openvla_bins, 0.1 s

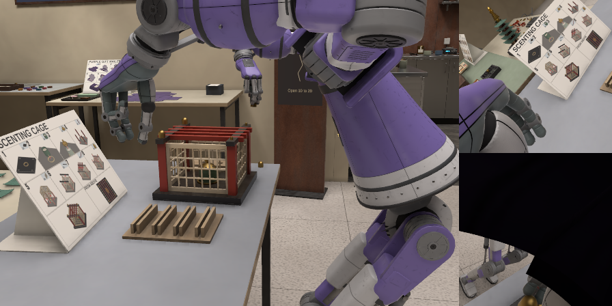R 80 -176 1537, 2 97 26, 27 24 -93, 12, tips 16 32 124, 24 59 125, 7 58 125, -10 42 56. L -159 -31 767, 2 97 25, 82 12 -55, 24, tips 15 -27 125, 24 -66 125, 6 -66 125, -10 -40 66. Base. Camera 481, -2 -97 -25

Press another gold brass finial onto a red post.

123 131 110 128 136 130 0 128 128 128 128 128 128 128 128 128 128 128 128 128 128 128 128 128 128 64 128 128 128 128 128 128 128 128 128 128 128 128 128 128 128
